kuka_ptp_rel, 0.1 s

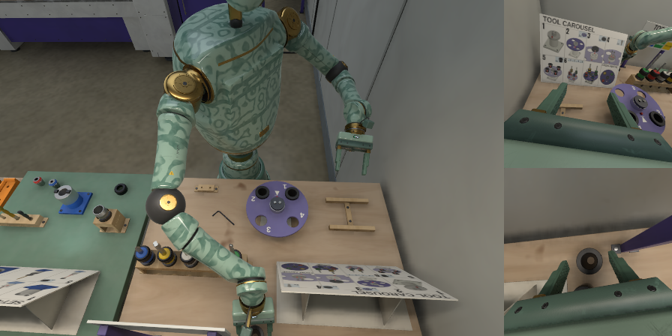R joints 67 56 -96 66 69 -56 -87, 531 -538 76, 32 -35 -88, -73 -68 1, 73. L joints 41 35 -53 106 -125 42 -27, 497 17 253, 42 -81 -40, -89 -46 0, 75. Torso joints 423. Base. Camera 586 -575 971, -39 44 -81, 77 63 -3

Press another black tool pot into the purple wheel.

R: PTP_REL {A1 -0.45, A2 -0.63, A3 0.08, A4 -1.47, A5 0.12, A6 0.91, A7 -0.90}
